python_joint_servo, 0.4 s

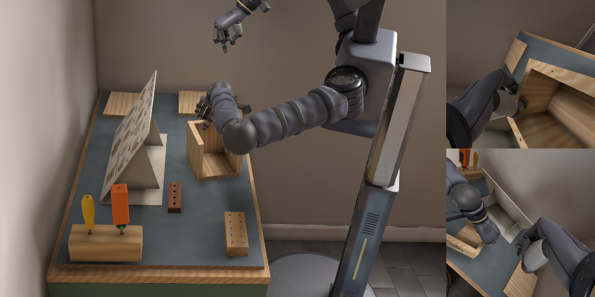R joints 146 24 -125 110 112 -41 42, 481 -13 397, 0 0 -100, 82 57 0, 0, tips 21 44 80, 17 48 124, 6 44 74, -10 40 66, -22 38 60. L joints 77 48 -90 115 67 -44 -15, 504 83 151, 34 5 -94, -15 99 0, 11, tips 17 -35 123, 17 -64 126, 4 -59 125, -12 -53 121, -27 -56 109. Torso joints 790. Base. Camera 63 1581 1093, 20 -81 -55, -95 -29 8
right.servo_j([2.547, 0.420, -2.181, 1.928, 1.955, -0.715, 0.728])
right.gripper.move(0.000)
right.move_thumb(0.021, 0.044, 0.080)
right.move_index(0.017, 0.048, 0.124)
right.move_middle(0.006, 0.044, 0.074)
right.move_ring(-0.010, 0.040, 0.066)
right.move_little(-0.022, 0.038, 0.060)
left.servo_j([1.347, 0.838, -1.579, 2.012, 1.172, -0.770, -0.266])
left.gripper.move(0.011)
left.move_thumb(0.017, -0.035, 0.123)
left.move_index(0.017, -0.064, 0.126)
left.move_middle(0.004, -0.059, 0.125)
left.move_ring(-0.012, -0.053, 0.121)
left.move_little(-0.027, -0.056, 0.109)
torso.move(0.790)
base.move(0.000, 0.000, 0.000)

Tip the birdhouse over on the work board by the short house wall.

right.servo_j([2.546, 0.419, -2.182, 1.927, 1.954, -0.715, 0.728])
right.move_index(0.017, 0.047, 0.125)
right.move_little(-0.023, 0.038, 0.061)
left.servo_j([1.348, 0.839, -1.578, 2.011, 1.175, -0.769, -0.269])
left.gripper.move(0.000)
left.move_thumb(0.008, -0.063, 0.110)
left.move_index(0.020, -0.036, 0.113)
left.move_middle(0.004, -0.049, 0.121)
left.move_ring(-0.012, -0.050, 0.119)
left.move_little(-0.028, -0.057, 0.109)
